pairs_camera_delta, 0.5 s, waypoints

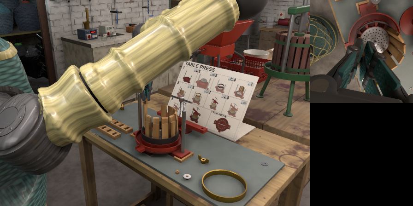R -39 -32 1131, 0 92 39, 97 -10 24, 6. Base. Camera 652, 0 -92 -39

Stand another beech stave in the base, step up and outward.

position x=+0 y=+34 z=+14 rotation rx=+0.1 ry=+0.0 rz=-0.2 grip=-6 | base forward=+0 left=+0 turn_left=+0.0
